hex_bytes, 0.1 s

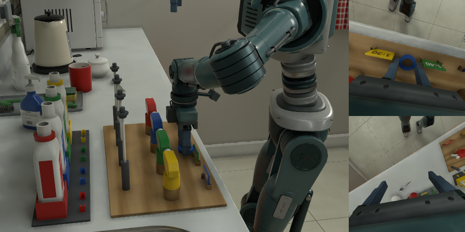R 6 251 1557, 0 100 0, -14 0 -99, 110. L 24 546 1104, 0 100 0, 17 0 -98, 41. Base. Camera 569, 0 38 92, 100 0 0

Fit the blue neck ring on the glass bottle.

8008008008008008000007CE8186FE800800800B80800800800
